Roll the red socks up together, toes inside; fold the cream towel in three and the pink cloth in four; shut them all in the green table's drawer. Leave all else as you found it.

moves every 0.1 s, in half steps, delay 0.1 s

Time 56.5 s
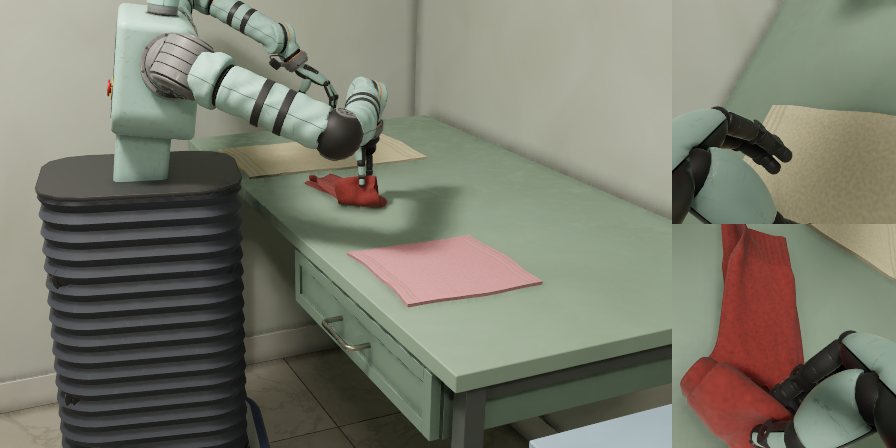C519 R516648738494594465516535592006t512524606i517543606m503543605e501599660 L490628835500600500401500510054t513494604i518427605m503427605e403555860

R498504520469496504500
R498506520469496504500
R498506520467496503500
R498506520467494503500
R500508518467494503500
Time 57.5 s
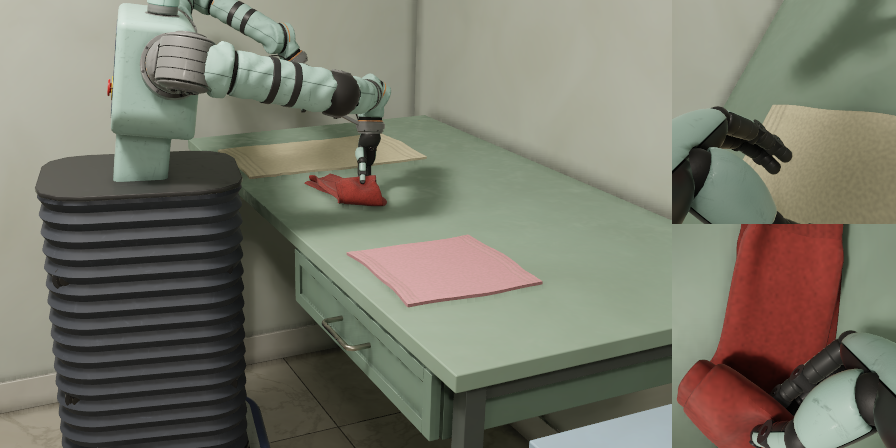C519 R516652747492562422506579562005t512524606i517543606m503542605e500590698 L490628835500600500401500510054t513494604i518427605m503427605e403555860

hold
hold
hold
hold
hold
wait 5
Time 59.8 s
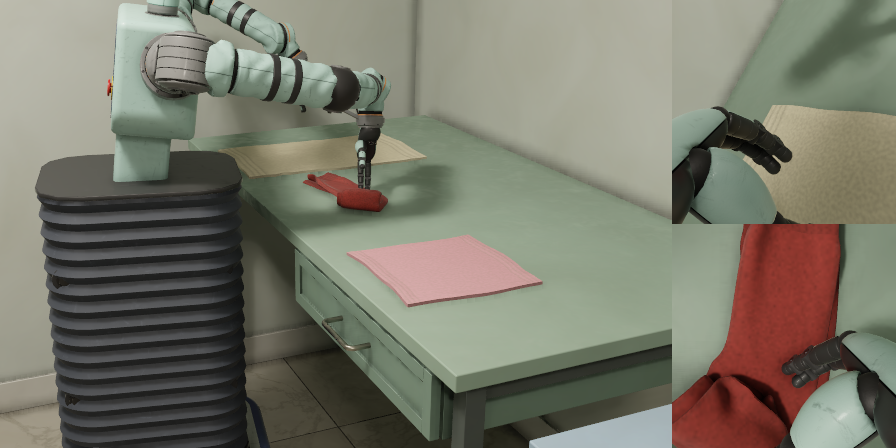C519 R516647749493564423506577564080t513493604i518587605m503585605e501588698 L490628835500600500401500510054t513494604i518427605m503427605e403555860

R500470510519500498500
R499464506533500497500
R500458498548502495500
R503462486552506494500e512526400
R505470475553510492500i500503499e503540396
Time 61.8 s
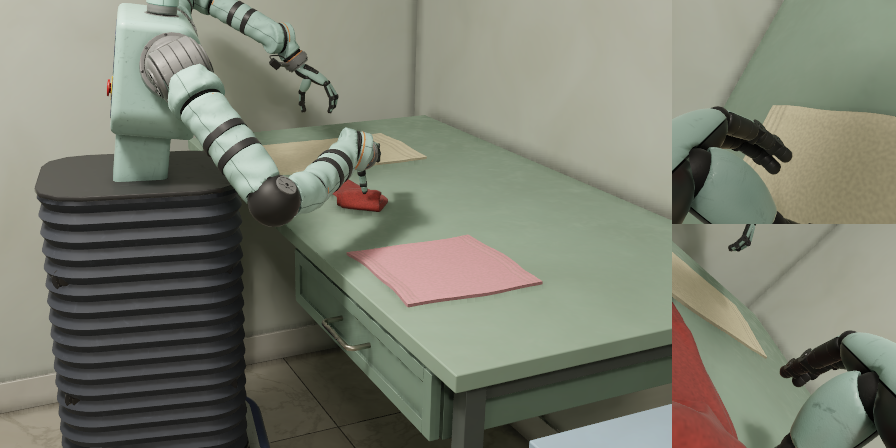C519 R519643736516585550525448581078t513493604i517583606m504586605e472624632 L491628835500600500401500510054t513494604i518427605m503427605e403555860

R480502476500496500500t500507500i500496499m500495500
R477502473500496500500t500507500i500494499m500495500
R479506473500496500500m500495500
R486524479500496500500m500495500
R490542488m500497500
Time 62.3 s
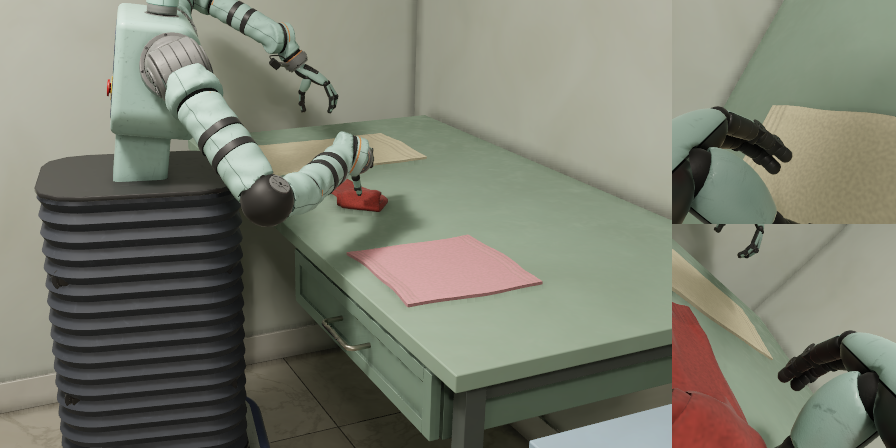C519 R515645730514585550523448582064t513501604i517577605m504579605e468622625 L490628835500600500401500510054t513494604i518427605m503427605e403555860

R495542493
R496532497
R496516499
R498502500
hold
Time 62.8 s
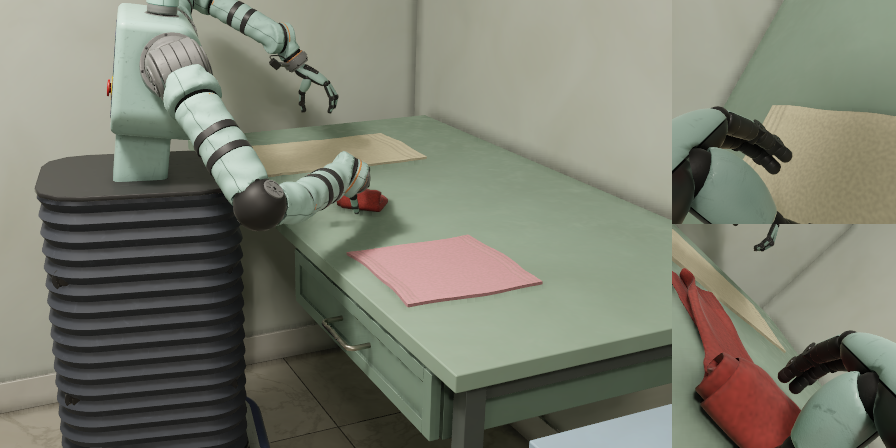C519 R514654729514585550522448582062t513502604i517577605m504577605e466624626 L490628835500600500401500510054t513494604i518427605m503427605e403555860

hold
R500500500t500504500i500497500m500497500
R500502502t500507500i500494500m500495500
R499502504m500495500
R501500506t500506500i500495500m500495500
R499500504t500505500i500495500m500495500
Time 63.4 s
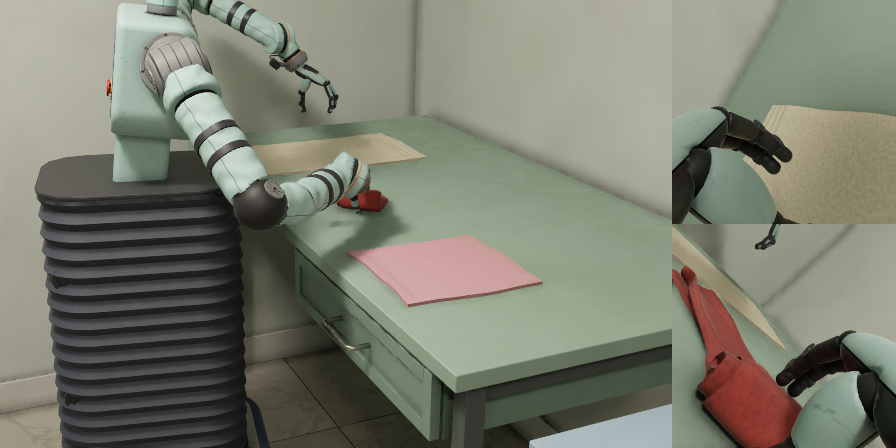C519 R514654730514585550522448583051t513508604i517571605m504573605e467624627 L490628835500600500401500510054t513494604i518427605m503427605e403555860

R499500504t500505500i500495500m500495500
R499500504t500504500i500495500m500495500
R499500504t500504500i500495500m500495500
R499500504i500495500m500495500
R499500504t500504500i500495500m500495500
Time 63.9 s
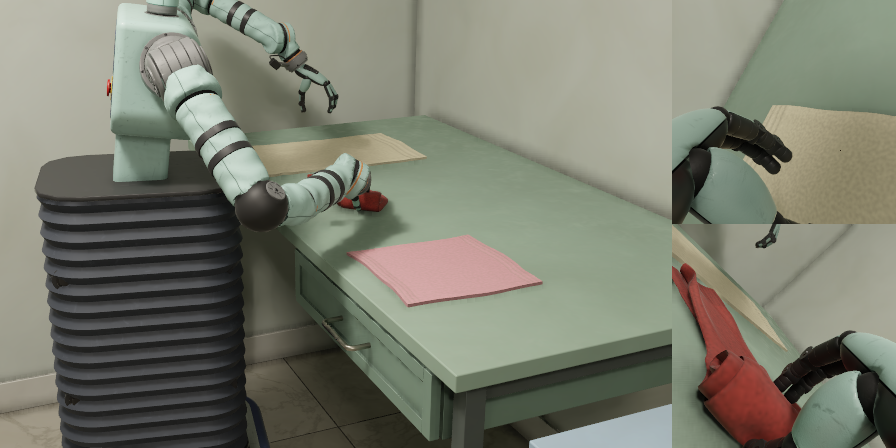C519 R514655732514585550522448582037t513514604i517564605m504565605e467625628 L490628835500600500401500510054t513494604i518427605m503427605e403555860

R500500502i500495500m500495500
R500500502t500503500i500495500m500495500
R500500502t500503500i500495500m500495500
Rt500503500i500495500m500495500
Rt500503500i500495500m500495500
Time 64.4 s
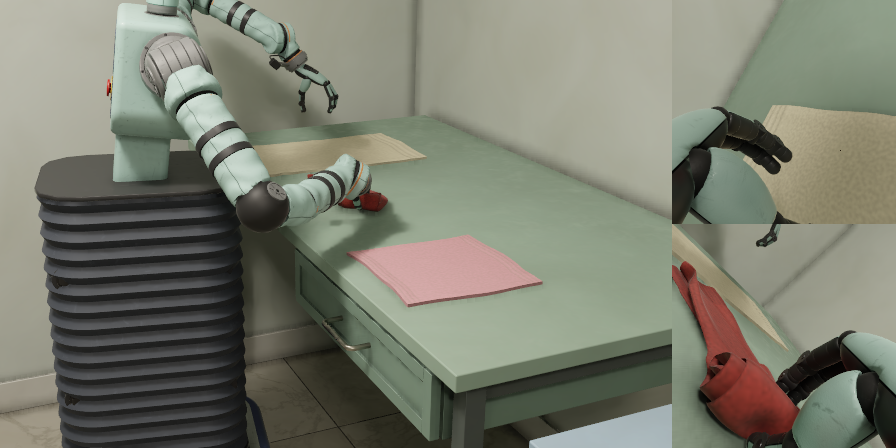C519 R515656732514585550522448582025t513519604i517557605m504557605e467626629 L490628835500600500401500510054t513494604i518427605m503427605e403555860

R498496500500498500500t500503500i500495500m500495500
R499490504491496502500t500504500i500495500m500495500
R500484510483496505500i500495500m500495500
R501478516476494505500t500504500i500494500m500494500
R502474519470492506500t500504500i500494500m500494500
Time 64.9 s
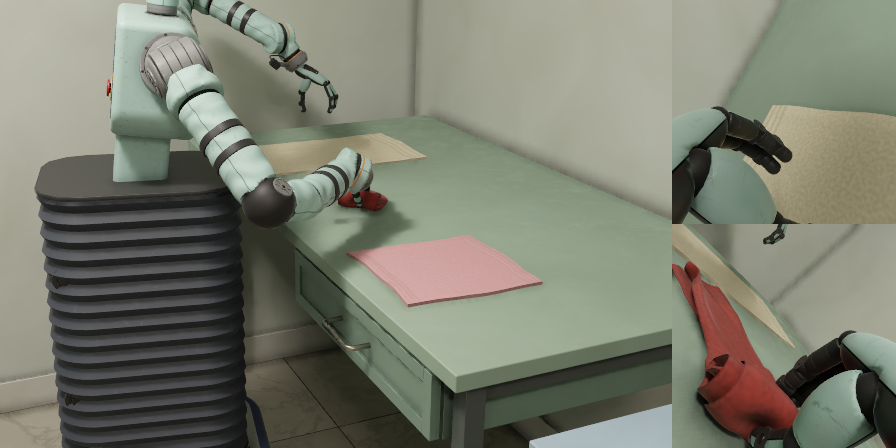C519 R515654734510590543521456587015t513523604i517550606m504550606e474622632 L490628835500600500401500510054t513494604i518427605m503427605e403555860

R502474521466490507500t500505500i500494499m500494499
R502476523466490507500t500505500i500493499m500494499
R500480520466492505500t499506500i500493499m500494500
R498484520467492503500m500494500
R496488520467492503500t500505499
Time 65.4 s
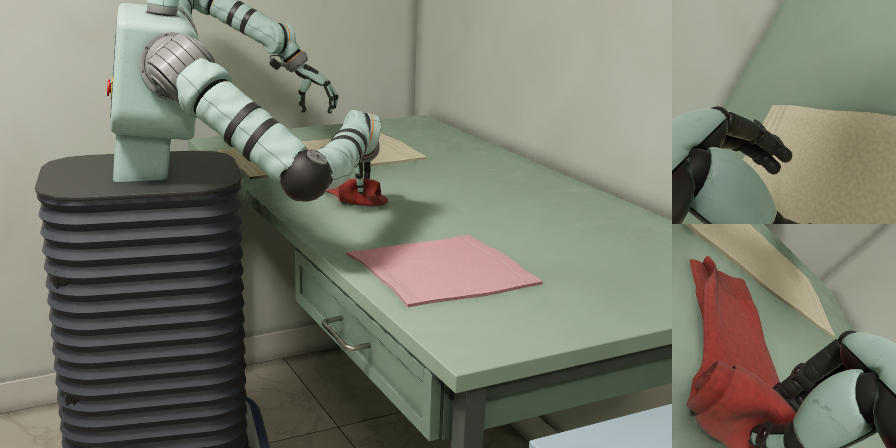C519 R515649739502599513515486598007t513524606i518544606m504543607e490611643 L491628835500600500401500510054t513494604i518427605m503427605e403555860

R496488520467492503500t500512497i500494498m500496498e543466560
R496490522465492503500t501518495i499491496m500495496
R494492521465492503500t501522493i499489495m500494496
R494494521467490501500
R494498521467490501500
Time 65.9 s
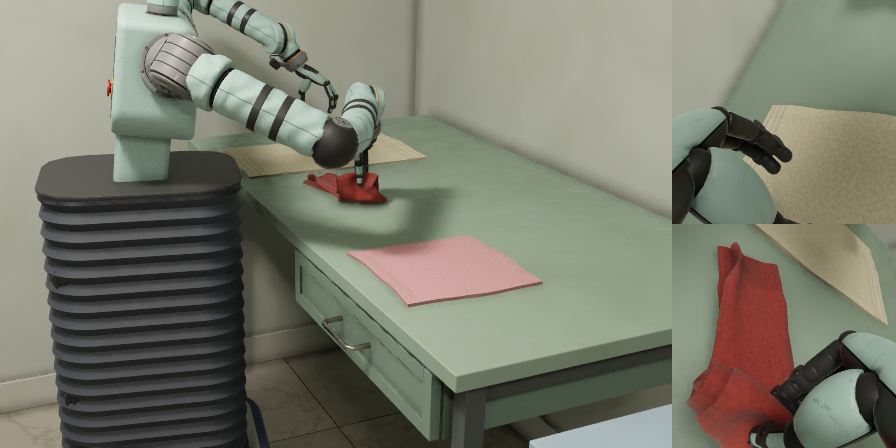C519 R514648744499598481507519598005t514524606i519541605m503541606e500601660 L490628835500600500401500510054t513494604i518427605m503427605e403555860

R494500521467492501500
R494500521467492501500
R493502523465492499500
R493506523466492497500
R494506521466492497500
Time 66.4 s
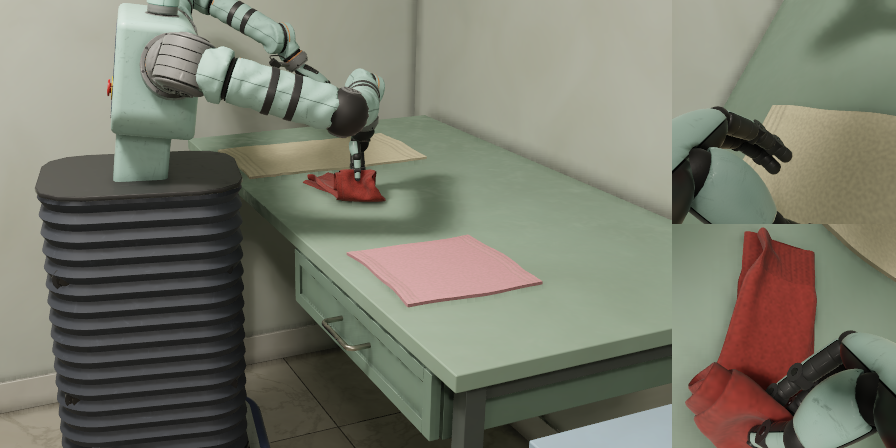C519 R513649750501587450499550587005t514523606i521540605m503541605e503593682 L490628835500600500401500510054t513494604i518427605m503427605e403555860

R492508521468492498500
R492510521468490498500
R494508519468490498500
R495506515474494499500
R494504511482496498500
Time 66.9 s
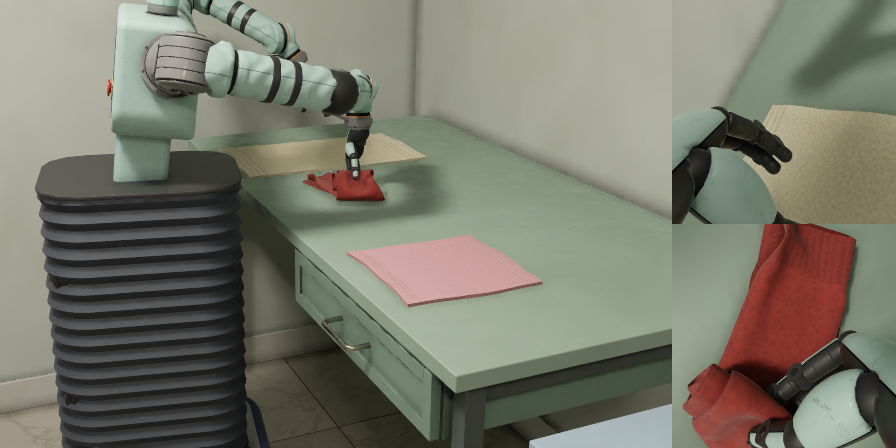C519 R512651755507567426494574567005t514523606i521540605m503541605e497590704 L490628835500600500401500510054t513494604i518427605m503427605e403555860

R495500503490496498500
hold
hold
hold
R498496500t501521494i496491496m501495498
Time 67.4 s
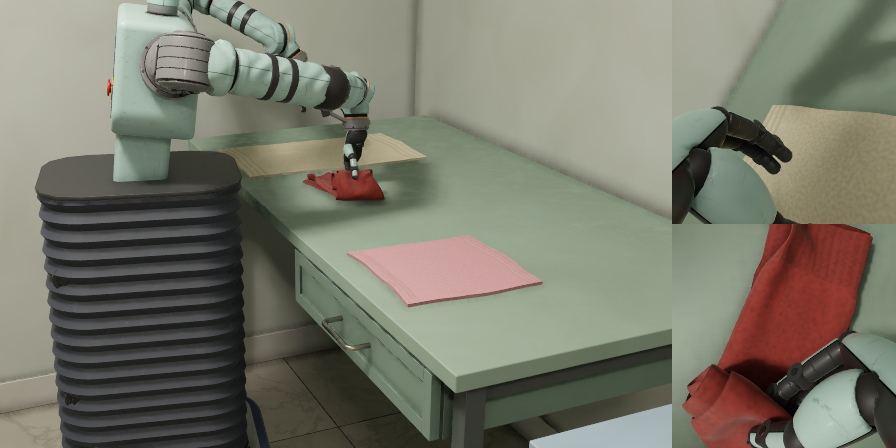C519 R512652756509562422493579561004t514523606i521540605m503541605e496590707 L490628835500600500401500511054t513494604i518427605m503427605e403555860

R498494500t499510499i497503501m500507502
R498492500t499486501i499524504m499530503
R498492500t499470499i500539502m500539501
R498492502t500467497i499537499m501536498
R498490502t500479497i498526496
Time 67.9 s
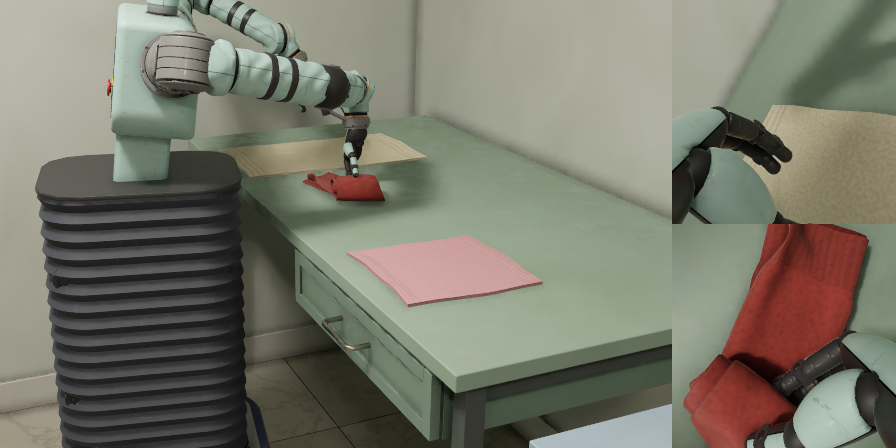C519 R512651757509562422493579561053t513505607i520569609m502572608e495589708 L490628835500600500401500510054t513494604i518427605m503427605e403555860

R496492501m501513497
R497494504i498510497m501510498
R496492511502500500500i499509497m501508498
R496488518506500501500i499508497m501507498
R496484520508500502500
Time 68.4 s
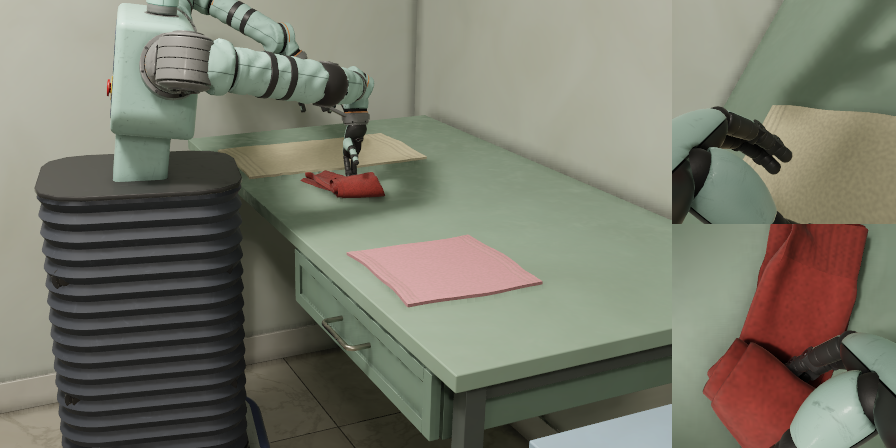C519 R511649759509563423493578563080t513491604i517587605m503588605e495588710 L490628835500600500401500510054t513494604i518427605m503427605e403555860

R494476521512500500500
R494462517528500502500i501500500m500498501
R498452508546500505500i501499500m500496501
R504452493554500507500i501499500
R509458477556500507500
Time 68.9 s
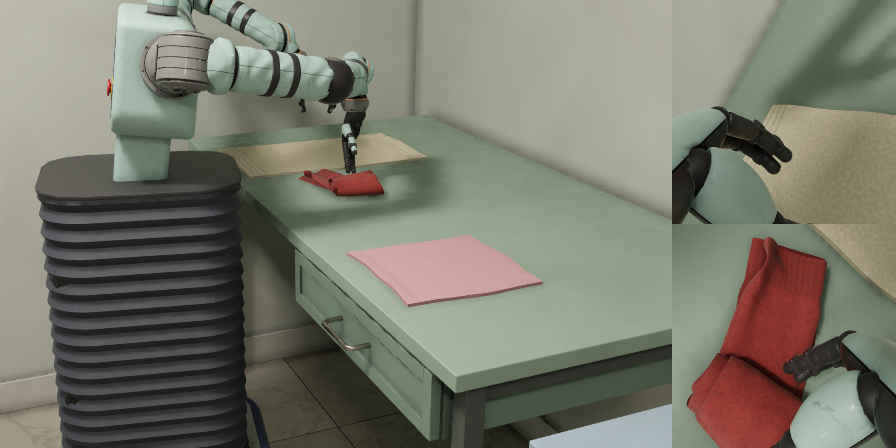C519 R511641765507582443491558581080t513491604i518586605m504589605e501586696 L490628835500600500401500511054t513494604i518427605m503427605e403555860

R514468462556500507500
R518480451556500507500i500503499
R521488445555500509500i500503499
R519496445555498509500
R516506452556498507500
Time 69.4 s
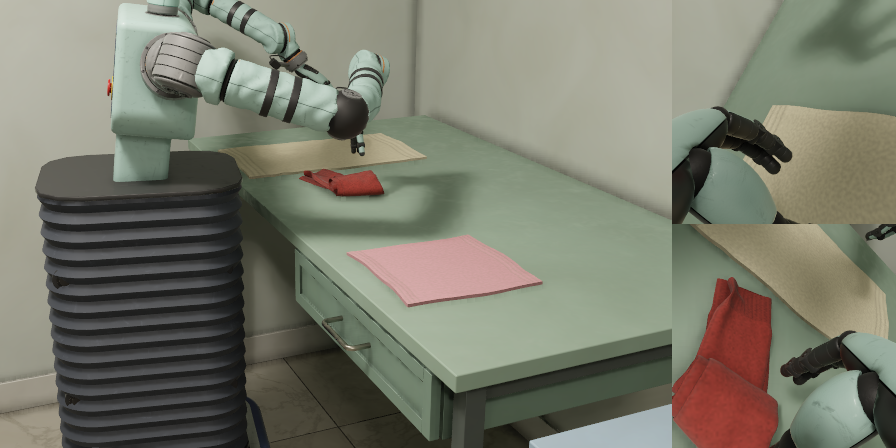C519 R515635755501600492488508599080t513491604i518585606m504588605e501601663 L490628835500600500401500511054t513494604i518427605m503427605e403555860

R510516461556500507500e439592426
R504526468558500508500
R504532472556500507500
R503528476544502507500
R501520484532502504500
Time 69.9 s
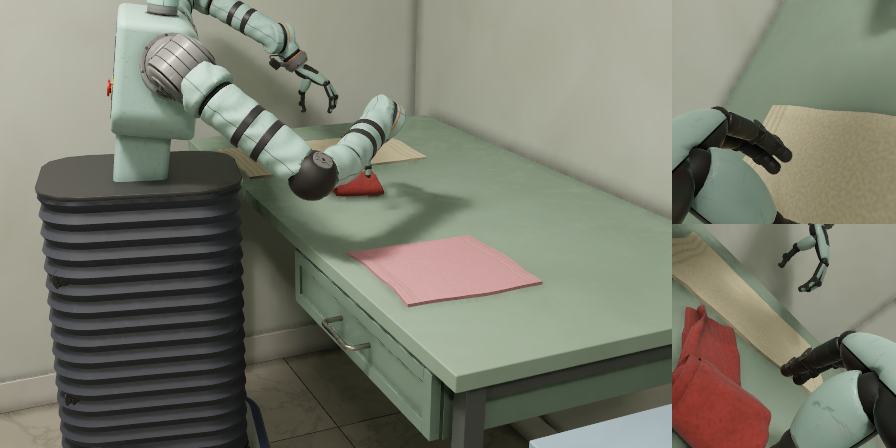C519 R518641748495590542489457590080t513491604i518585606m504587605e483623650 L490628835500600500401500511054t513494604i518427605m503427605e403555860

R500510492518502502500
R499504496
hold
hold
R492500511t500505501i500500499m499496501
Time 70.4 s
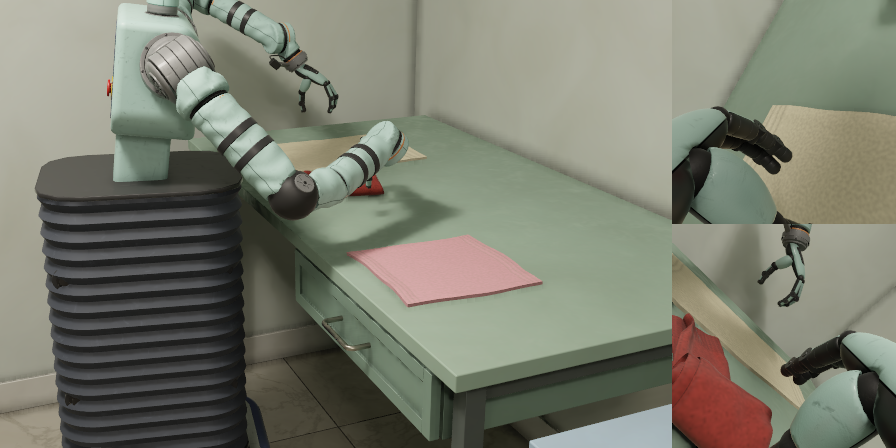C519 R518643747494585552490448585080t513491604i518585606m504587605e480627649 L490628835500600500401500510054t513494604i518427605m503427605e403555860

R485502523t500507501i500498500m499494501
R484500527i500499499m500494500
R484504527500502500500t500504500i500501499m500496500
R486524520t500503500m500496500
R489540512i500503498
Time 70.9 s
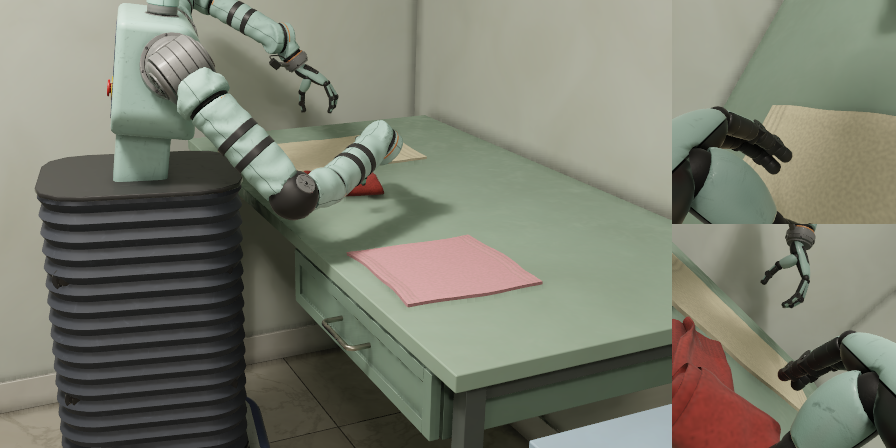C519 R515645754494585552491448585068t513499605i517579607m503581605e479629654 L490628835500600500401500510054t513494604i518427605m503427605e403555860

R495542503i500506498m500499500
R498532500t500505501i500503500m500499500
R498516498t500501500i500503499
R498504498i500501499
Rt500498499i500499499
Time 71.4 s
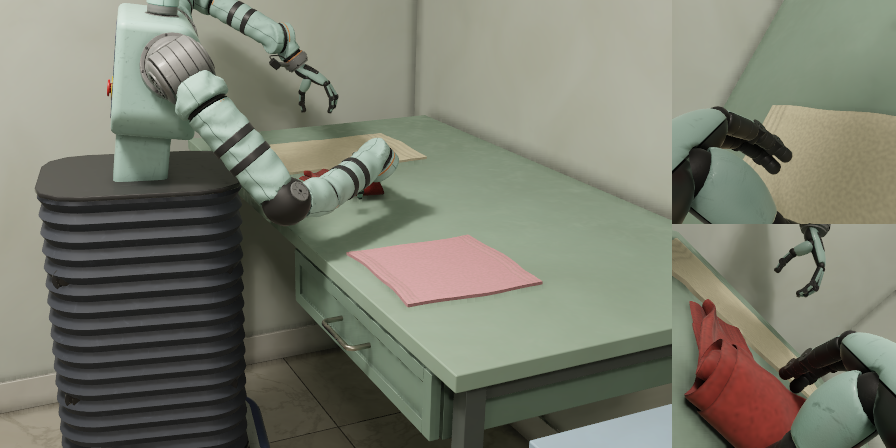C519 R514653755494585552491448585065t513503605i517582606m503578605e476632656 L490628835500600500401500510054t513494604i518427605m503427605e403555860

Ri500498499
Rt500501500i500497500m500497500
R498498500t500504500i500496500m500495500
R498500502i500496500
R497500504i500497500m500495500
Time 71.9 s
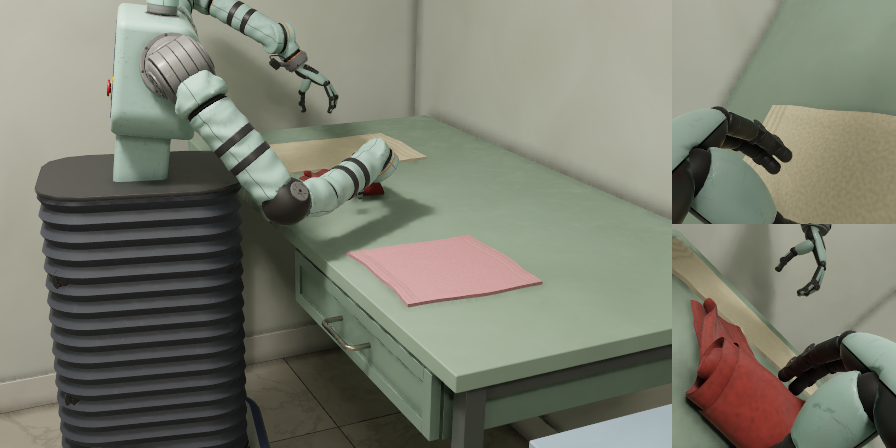C519 R514654755494585552491448585057t513506605i517577606m503574605e476632656 L490628835500600500401500510054t513494604i518427605m503427605e403555860

R497500504t500503500i500496500m500495500
R499500504t500503500i500496500m500495500
R499502504t500504500m500495500
R497502504i500496500m500495500
R497502504t500504500i500496500m500495500
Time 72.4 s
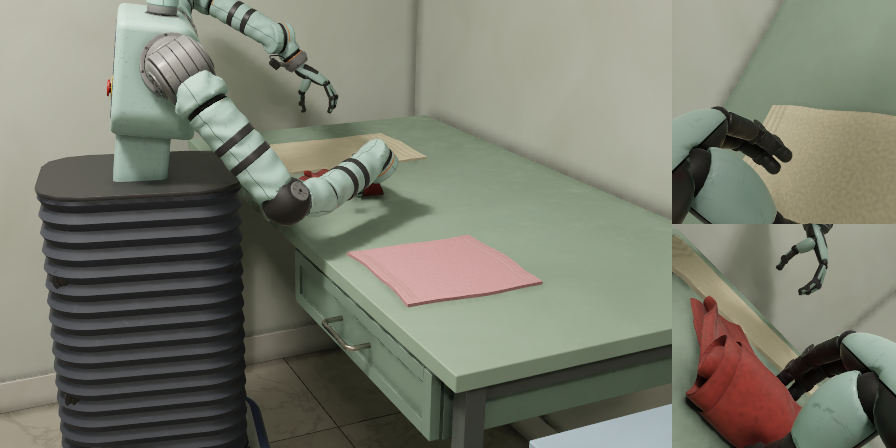C519 R514655757494585552491448585046t513511605i517572606m503567606e476632657 L490628835500600500401500510054t513494604i518427605m503427605e403555860

R497502504t500504500i500496500m500495500
R497502504t500504500i501496500m500494500
R499502504t500504500i501495500m500494500
R499500504t500503500i500495500m500494500
Rt500503500i500495500m500494500
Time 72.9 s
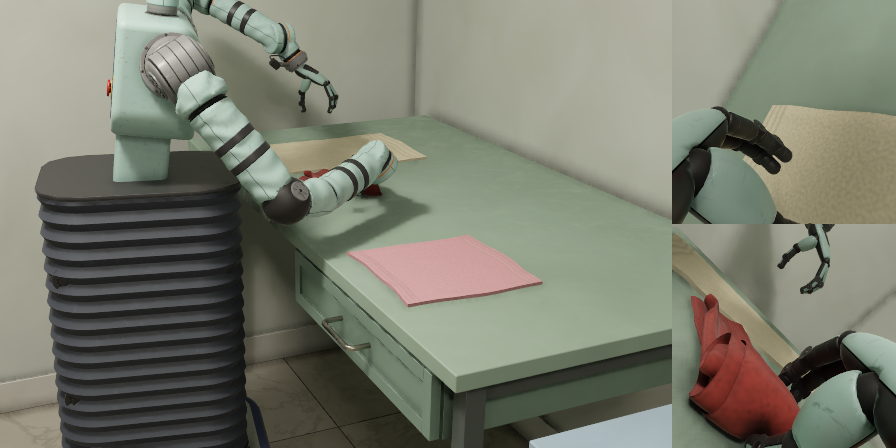C519 R514656758494585552491448585032t513517604i518565606m503559606e476633659 L490628835500600500401500510054t513494604i518427605m503427605e403555860

Rt500503500i500494500m500494500
R498498498t500504500i500494500m500494500
R499498496t500504500i500494500m500493499
R509494486498500500500t500505500i500494500m500493499
R520490471494500499500t500505500i500494500m500493499
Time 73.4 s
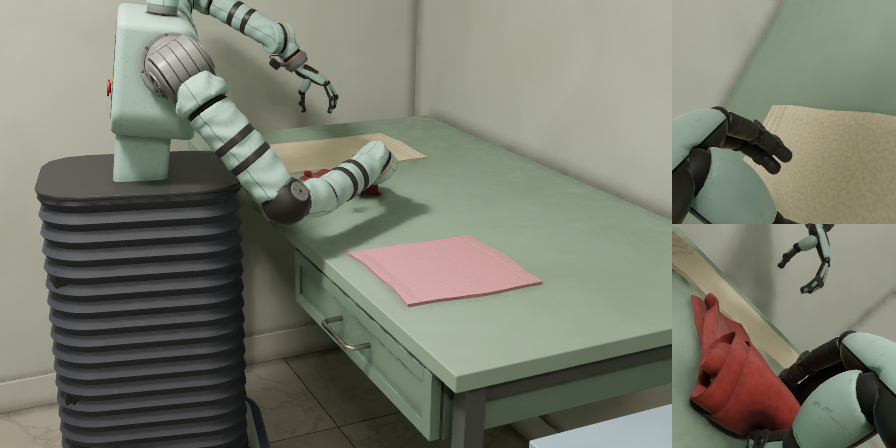C519 R515655757495586551491448585021t513520605i518557606m503552606e477632658 L490628835500600500401500510054t513494604i518427605m503427605e403555860

R531488459492500498500t500506500i500493500m500493500
R538486453492500498500t500506499i500493499m500493499
R541486449490500500500t500507499i500492499m500492498
R541484449488500500500t500503499i500492499m500491498
R538482453486498497500m501497498
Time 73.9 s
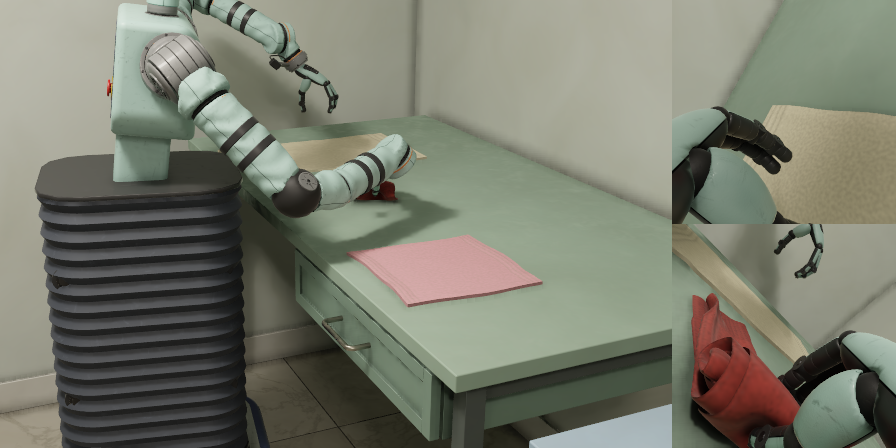C519 R525653744495590543491457590014t512521605i518549606m503547607e482626652 L490628835500600500401500510054t513494604i518427605m503427605e403555860

R532480462482496496500i500492499
R515482485476490497500i499492499
R496484509471484494500t500505499i499492498m500498499
R485486522467484493500t501506499i499494498m500498499
R483486525467486491500t501512498i499493498m500496499
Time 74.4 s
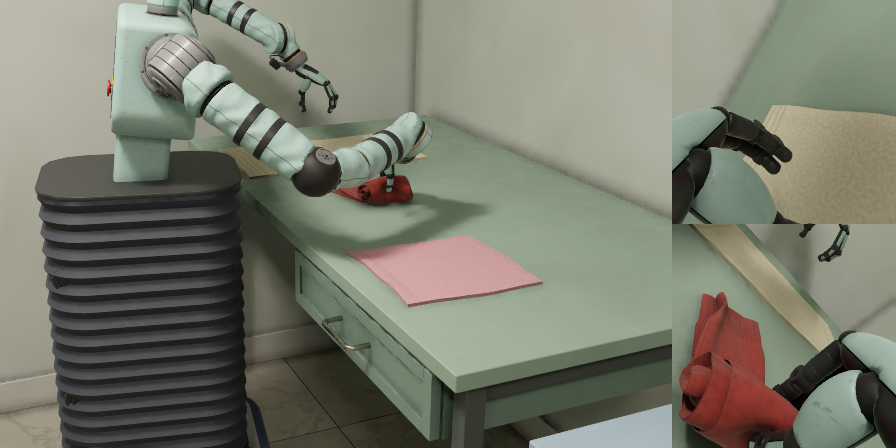C519 R528649742496598520480479596014t511518605i518543606m504546606e492615654 L490628835500600500401500510054t513494604i518427605m503427605e403555860

R483488523467488491500t502518496i499492497m500495498
R483490521467488489500t503521495i499490496m500494498
R484492519466488489500
R484492519466490489500t502520495
R483494521466490489500i498489495
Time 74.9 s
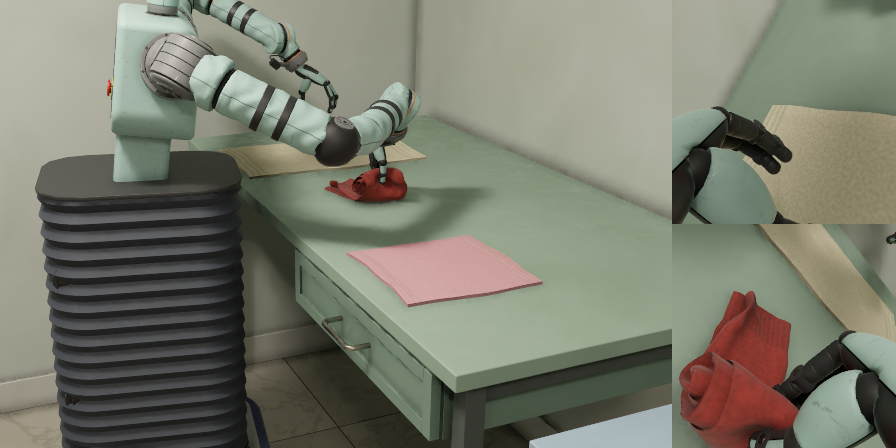C519 R524648747505599488469513594011t512520605i518543606m503545606e500604666 L490628835500600500401500510054t513494604i518427605m503427605e403555860

R483496521466488489500i498488495m500495497
R482498519468488487500
R484500519468490485500
R484502519468490485500m501495498
R482504521469488483500
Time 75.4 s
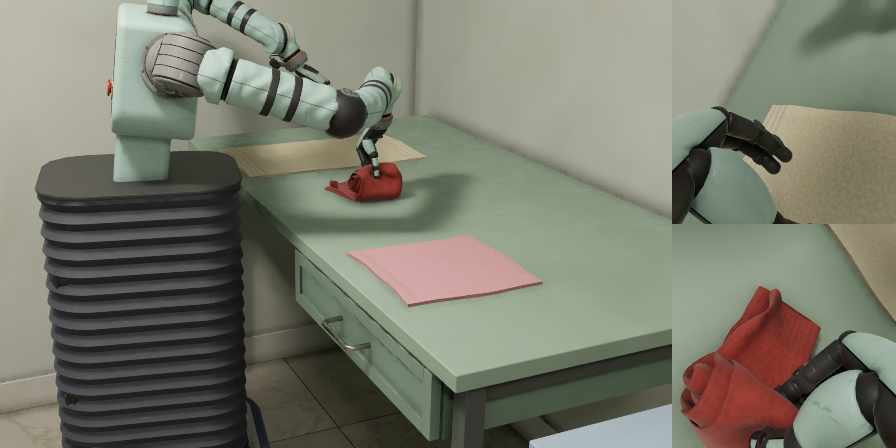C519 R521648752519589459463545581010t511520605i517543606m503544605e503595683 L490628835500600500401500510054t513494604i518427605m503427605e403555860

R482506521469488483500
R482508519469488483500
R482510519471488482500
R482510519471490484500
R485506513476492487500
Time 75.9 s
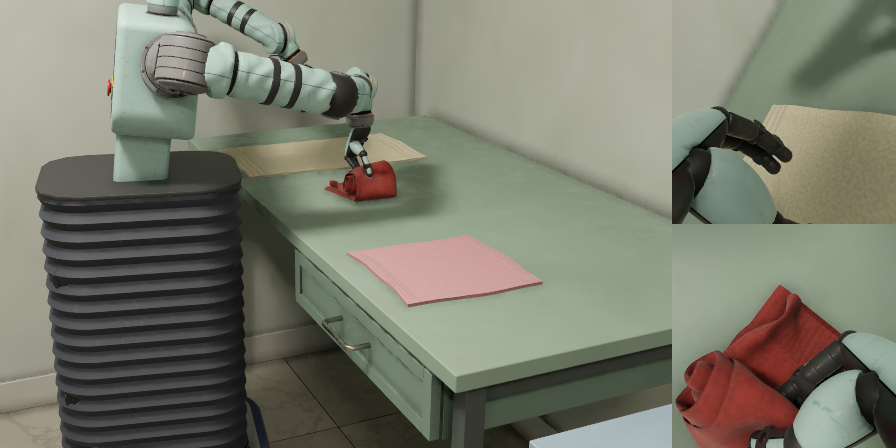C519 R517651757537569438464572559010t512521605i517543606m503544605e498591701 L490628835500600500401500510054t513494604i518427605m503427605e403555860

R488504510484494491500
R493500503491496494500
hold
R498498498
hold
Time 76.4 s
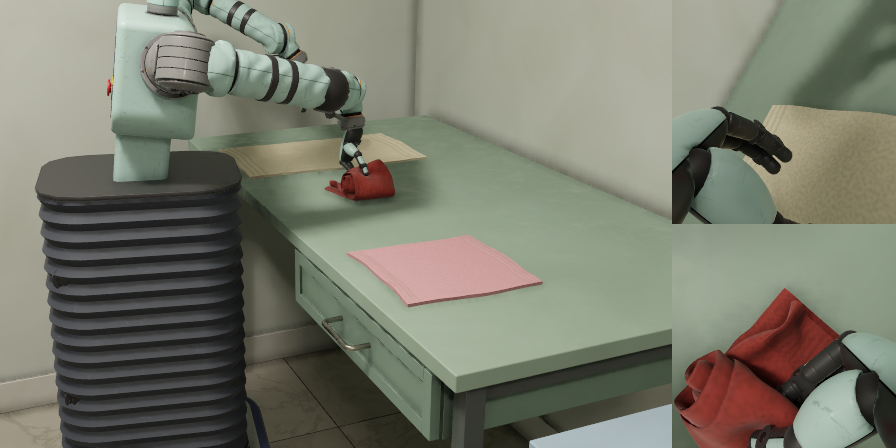C519 R516652759542562434466578552009t512521605i517543606m503543605e496590707 L490628835500600500401500510054t513494604i518427605m503427605e403555860

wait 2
Ri500490496m500497498
R496494497t501506500i501504501m500509502
R496492499t501484501i502529502m500527503
R498490500t501471499i500542499m500541500
R498490500t501469496i499538496
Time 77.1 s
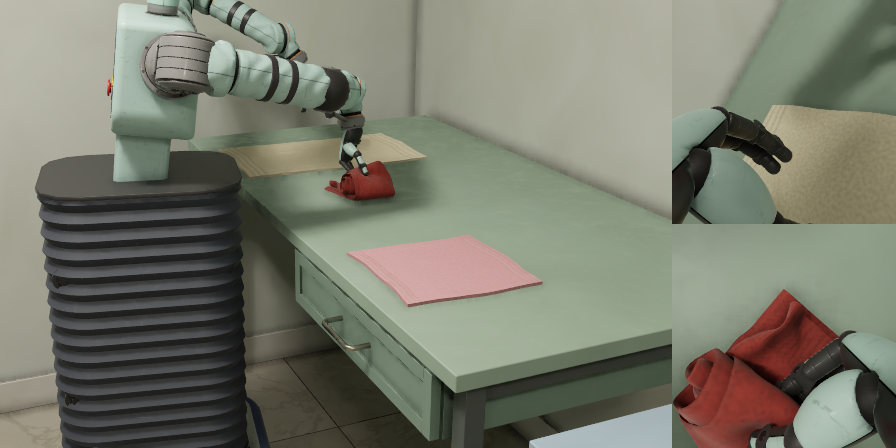C519 R516651759542562434466578552033t512515607i518560608m503561608e496590707 L490628835500600500401500510054t513494604i518427605m503427605e403555860

R496490501t500481497i499521496m500520497
Rt500493498i500511497m500511498
R495496503i500509497m500508498
R492492511502500500500i500509497m501508498
R487488516505500503500i500508497
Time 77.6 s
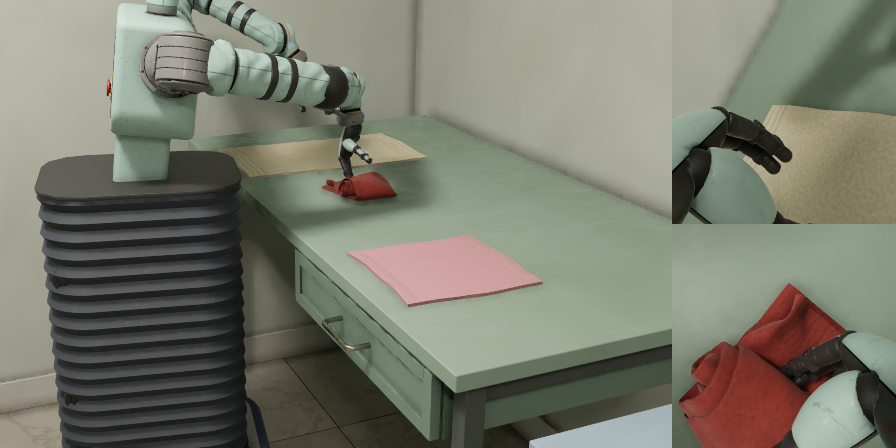C519 R515649760542562434466578552080t513491604i518586605m503587605e495589708 L490628835500600500401500510054t513494604i518427605m503427605e403555860

R484482517507500506500i500506497m501505499
R484476517509500506500
R487464514523500515500i500499500m500498501
R492452509538500524500i500498501m499496501
R501452494545500530500
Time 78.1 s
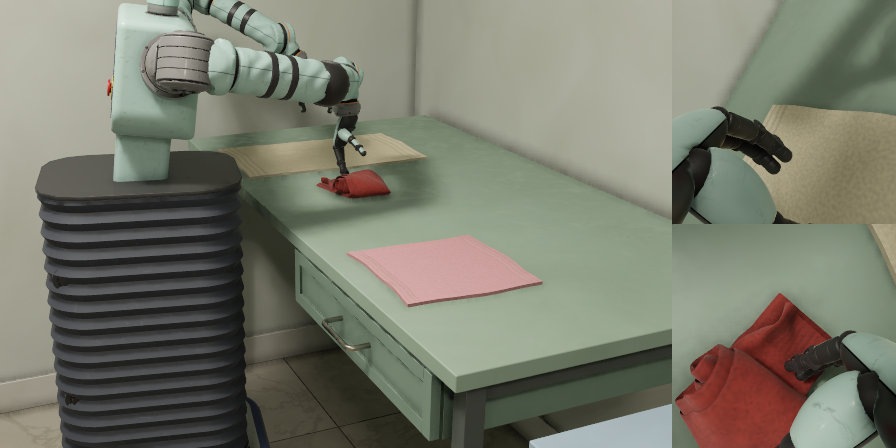C519 R511643766536575445459566563080t513491603i517588605m504591604e498587703 L490628835500600500401500511054t513494604i518427605m503427605e403555860

R512458482547500532500
R523470468547500532500
R533480458549502532500
R536488454549502530500
R536496452547500530500
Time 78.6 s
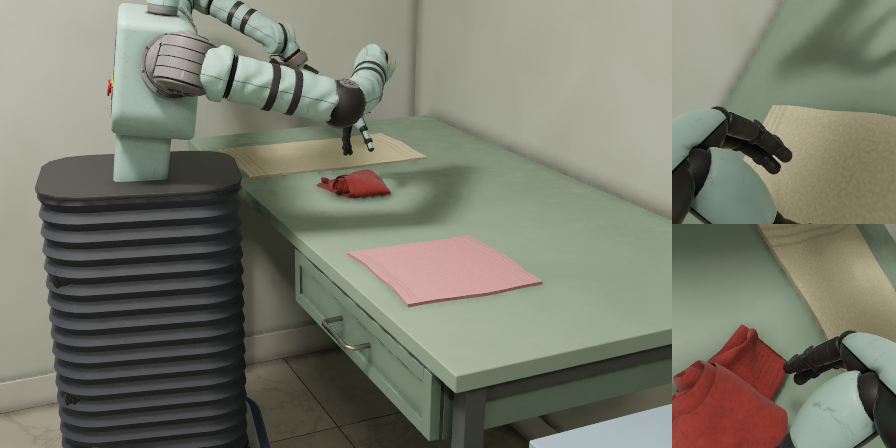C519 R516635760510598485447518583080t513491603i517588605m503588605e502597679 L490628835500600500401500511054t513494604i518427605m503427605e403555860

R529506459547500532500
R521516468547500532500
R516524473547500530500
R513528476545500530500
R510526482538500524500
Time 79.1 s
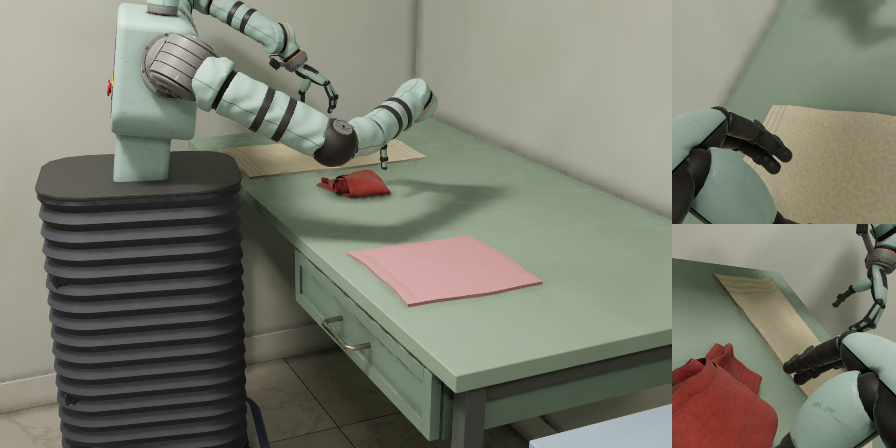C519 R522639753481594529449466579080t513491603i517588605m503588605e496612670 L490628835500600500401500510054t513494604i518427605m503427605e403555860

R504518489527500516500
R502510492514500509500
R499502496
hold
hold
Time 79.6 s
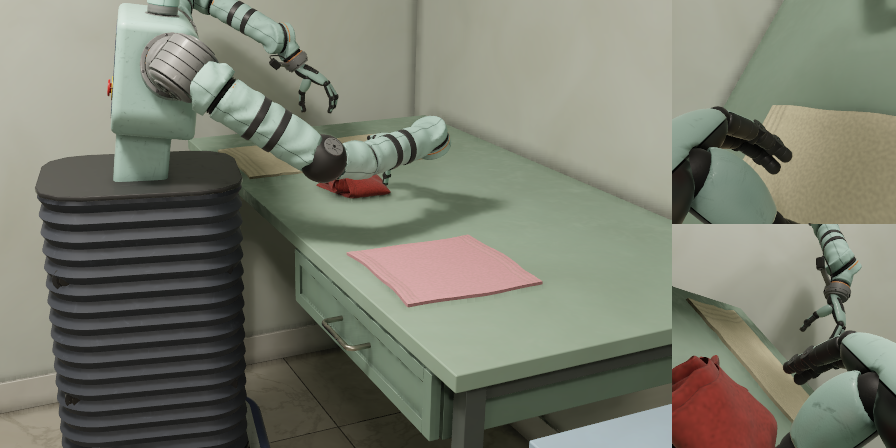C519 R523643751471585544454447571080t513491603i517588605m503588605e493616671 L490628835500600500401500510054t513494604i518427605m503427605e403555860

R482502500500516500500t500507501i500497501m500496500
R467510501500530500500t500509501i500495501m500494500
R469526500500526500500
R480542500500516500500t500506500i500496500m500494500
R489544502502508500500t500505500i500497499m500494500
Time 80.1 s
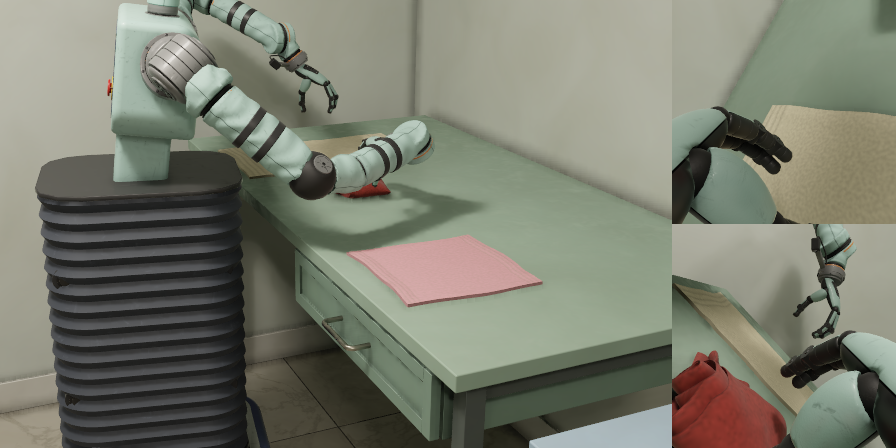C519 R518647752479585548466448578071t513499604i517583606m503583605e485625663 L490628835500600500401500510054t513494604i518427605m503427605e403555860

R496534499t500505500i500497499m500495500
R498520500t500506500i500496500m500495500
R497506504t500506500i500494500m500495500
R495502505t500505500i500494500m500495500
R495500505t500505500i500495500m500495500
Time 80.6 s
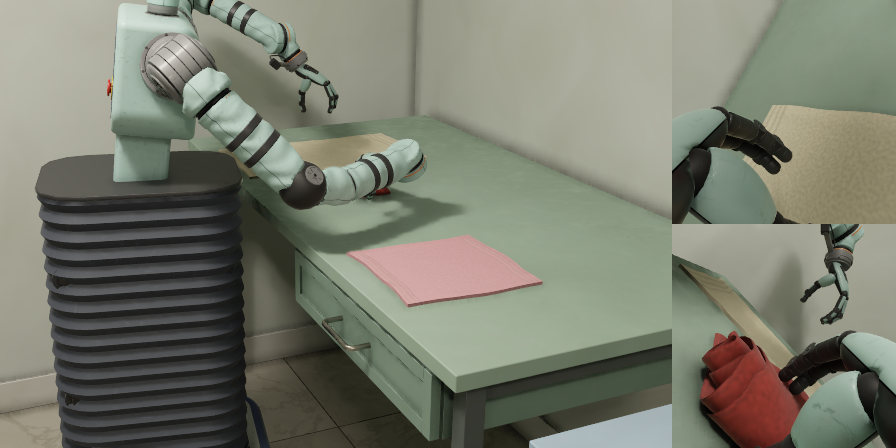C519 R517654753480585549468447579054t513508604i517576605m503574605e483627665 L490628835500600500401500510054t513494604i518427605m503427605e403555860

R497500505t500504500i500494500m500495500
R497500505t500504500i501494500m500495500
R495500503t500503500i501495500m500495500
R495500503t500503500i500495500m500495500
R495502505t500503500i500495500m500495500
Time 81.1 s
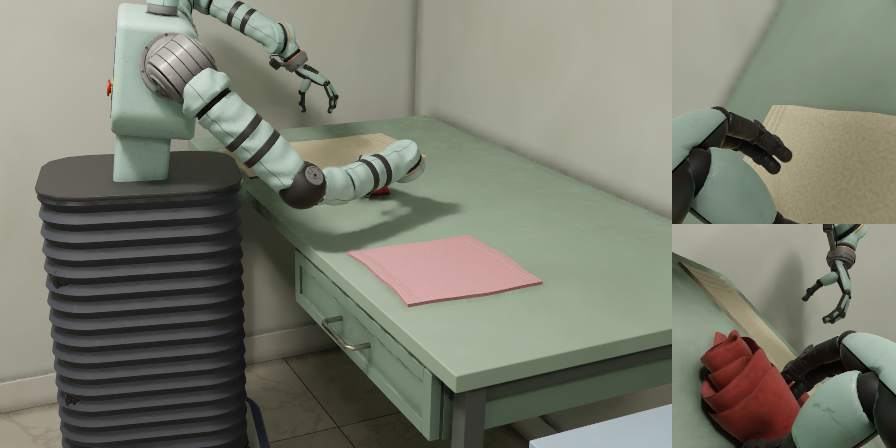C519 R517655755480585549468447579041t513514604i518568605m503567605e483628666 L490628835500600500401500510054t513494604i518427605m503427605e403555860

R495502505t500503500i500495500m500495500
Rt500503500i500495500m500495500
Rt500503500i500495500m500496500
Rt500503500i500495500m500495500
R501496496498500498500t500503500i500495500m500496500
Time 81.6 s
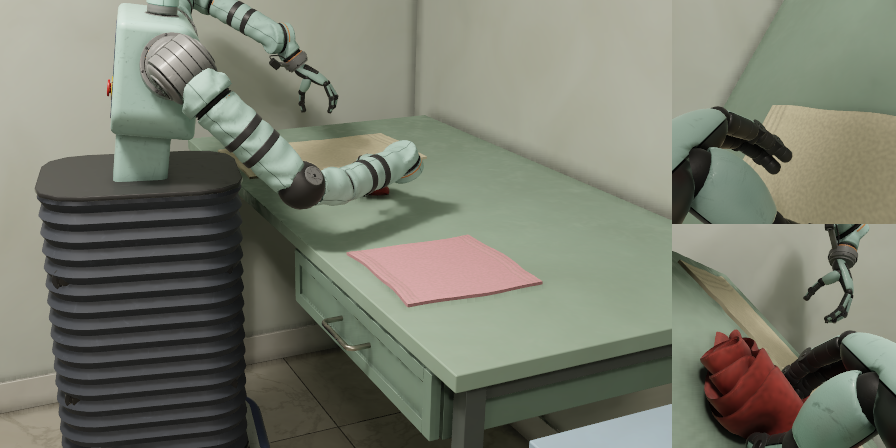C519 R516656756480585549468447579029t513519604i518561605m503560605e483628667 L490628835500600500401500510054t513494604i518427605m503427605e403555860

R506488489493500496500t500503500i500495500m500495500
R514480480487500495500t500504500i500495500m500495500
R514472480479500492500t500504500i500495500m500495500
R509468487472498488500t500504500i500495500m500495500
R493470507470494486500t500504500i500494500m500495500
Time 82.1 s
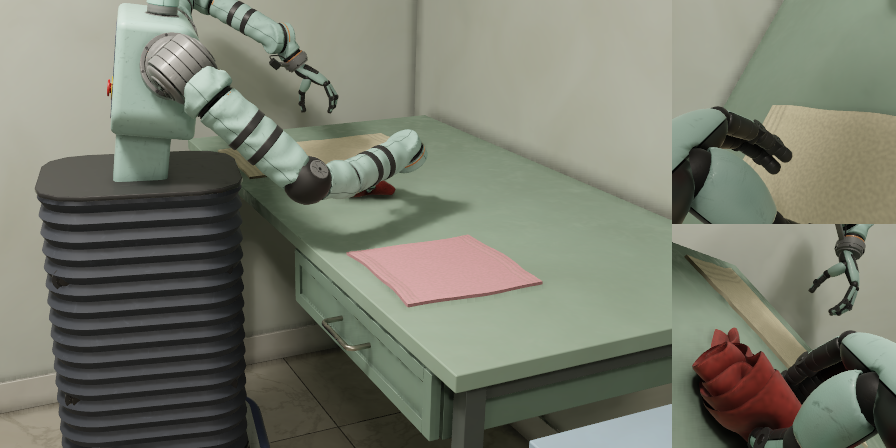C519 R519652752485592537465460585018t513523604i518554606m503553605e489621664 L490628835500600500401500510054t513494604i518427605m503427605e403555860

R478474526470492486500t500504500i500494500m500495500
R476480530468494485500t500505500i500494500m500495500
R478486526468494485500t500506500i500493500m500494500
R481490523470494486500t500507499i500492499m500494499
R482492519470496486500i500491498m500493499
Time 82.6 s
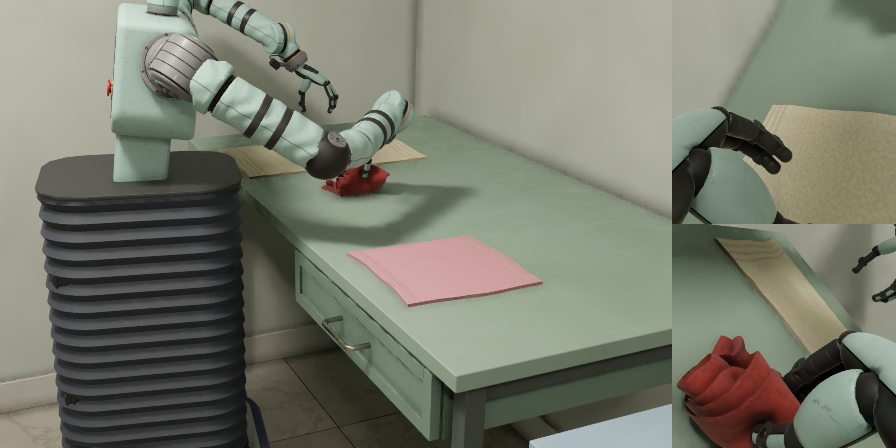C519 R515647758497600507457492590010t513524605i518548607m503547606e497611672 L490628835500600500401500510054t513494604i518427605m503427605e403555860

R482492519471496484500t500504499i500491498m500493499
R482492521471496484500i499497499m500493499
R479494522469496483500t500510498i499495498m501497498
R482498521469496483500t501517496i498493497m501496497
R482500521471496484500t502523494i499490496m501495497
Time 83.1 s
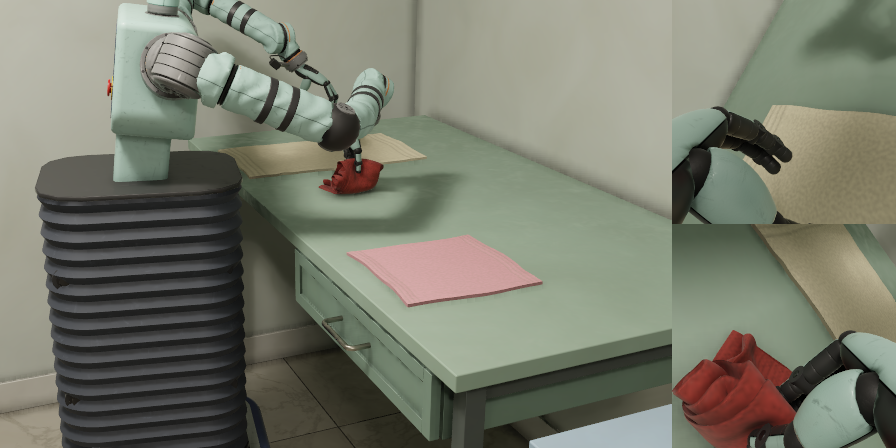C519 R511647763512597478455525586008t512521606i518542605m503543606e500600686 L490628835500600500401500510054t513494604i518427605m503427605e403555860

R482500521471496484500t502523493m500494497
R482502521471496482500
R480506520471494482500t502523493i498491496m500493497
R480508520471494482500
R480510520471496482500
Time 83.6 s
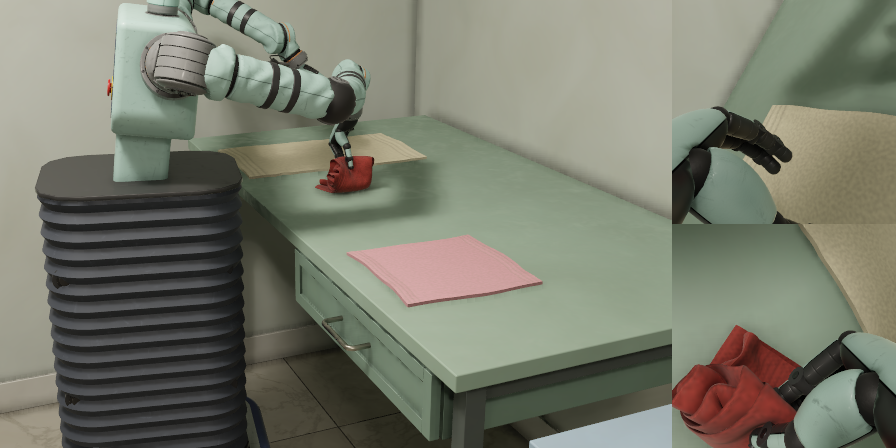C519 R507648769528584453457555572006t512522606i519540605m503542606e496592704 L490628835500600500401500510054t513494604i518427605m503427605e403555860

R480512520471496482500t502524493
R480512518473496482500e452480576
R485508515478496485500e457480563
R490502510484496489500e464488548
R493500503e478498526
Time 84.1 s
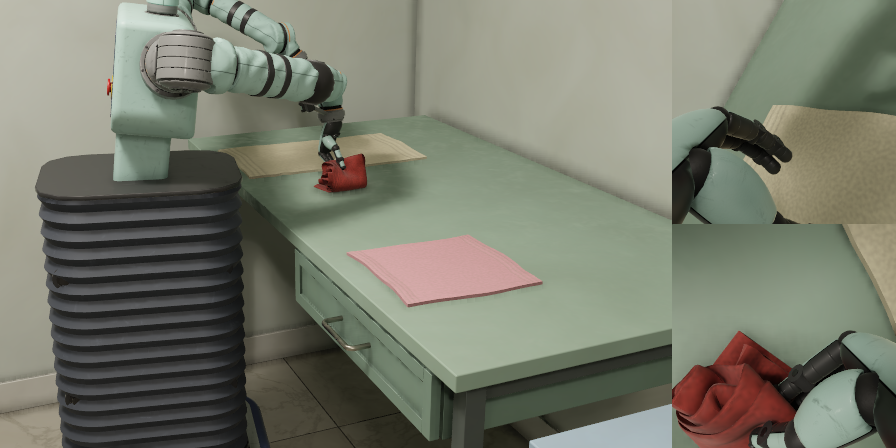C519 R503651774541564435465577554006t512523606i519541605m502542606e485588722 L490628835500600500401500510054t513494604i518427605m503427605e403555860

hold
hold
hold
hold
hold
